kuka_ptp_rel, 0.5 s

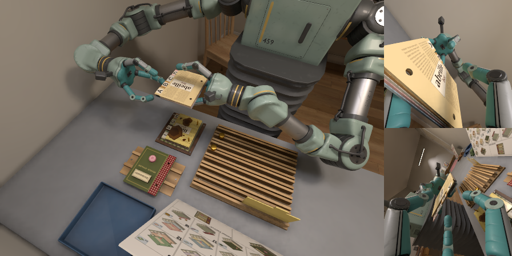R joints 44 66 -43 83 -52 101 -118, 440 -287 216, -7 100 -5, -4 -5 -100, 65, tips 0 -41 147, 35 21 146, -35 20 147. L joints 53 13 -66 115 -130 30 -6, 395 -221 227, 7 -100 -2, 0 -2 100, 65, tips 0 41 147, 35 -20 146, -35 -20 147. Torso joints 316. Base. Camera 770 4 588, -53 -26 -81, -47 88 2

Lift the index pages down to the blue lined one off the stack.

R: PTP_REL {A1 5.19, A2 -0.82, A3 -5.27, A4 -0.44, A5 -15.02, A6 3.41, A7 -2.29}
R: GRIP(33.0)
R: SET_thumb({thumb_x 0.0, thumb_y 15.5, thumb_z 0.0})
R: SET_index({index_x -11.9, index_y -6.6, index_z 0.2})
R: SET_middle({middle_x 12.9, middle_y -7.4, middle_z 0.8})
L: PTP_REL {A1 -1.51, A2 15.40, A3 -0.99, A4 10.03, A5 11.67, A6 -6.11, A7 -5.50}
L: GRIP(65.0)
L: SET_index({index_x 0.3, index_y 0.4, index_z 1.2})
SET_torso({t1 0.9})
